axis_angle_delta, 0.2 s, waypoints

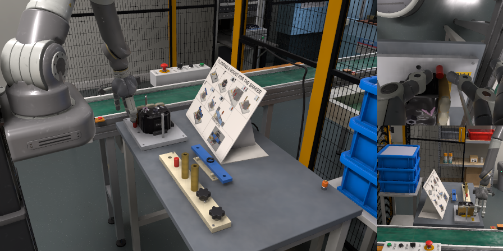R 404 362 880, 14 2 -99, 9 100 3, 25, tips 0 -26 176, 30 98 175, 0 22 178, -30 99 175. Camera -8 -848 1489, 44 77 -46, 87 -49 1

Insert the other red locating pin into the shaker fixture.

position: -0.6 -0.6 5.3; rotation: -0.15 0.99 -0.02 4.9; gripper: 3.6; thumb: 0.0 -0.5 0.0; index: 0.0 2.0 -1.2; middle: 0.0 0.7 0.0; ring: 0.0 1.8 -1.1
